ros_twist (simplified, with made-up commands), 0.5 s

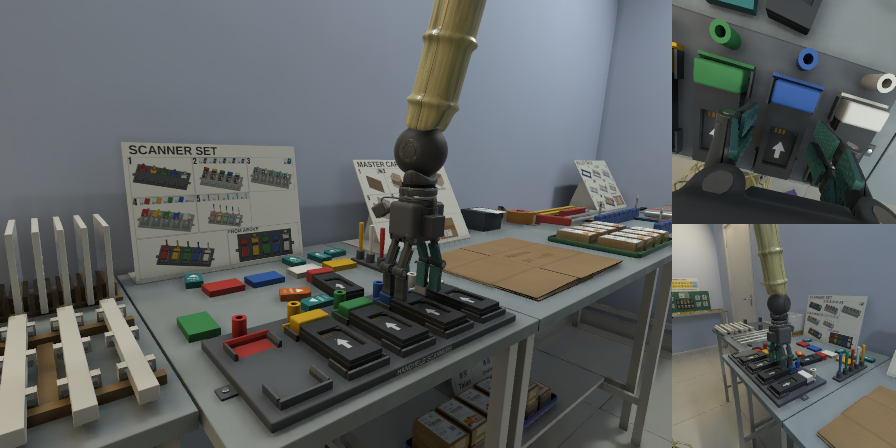R 566 -225 65, 0 0 -100, -13 -99 0, 72. Base. Camera 187 332 297, 71 -68 -19, -69 -72 2

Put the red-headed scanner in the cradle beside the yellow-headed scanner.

twist: {linear: {x: 0.218, y: 0.000, z: 0.007}, angular: {x: 0.00, y: -0.01, z: -0.11}}
gripper: {position: 0.072}
cmd_vel: {linear: {x: 0.000, y: 0.000}, angular: {z: 0.000}}
